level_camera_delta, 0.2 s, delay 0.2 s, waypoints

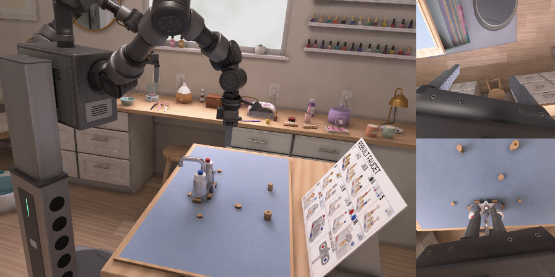R 91 403 1027, 0 100 0, -4 0 -100, 24. L -278 319 1589, 0 100 0, -83 0 56, 110. Base. Camera 619, 2 36 93, 100 -6 0

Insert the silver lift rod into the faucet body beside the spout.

done
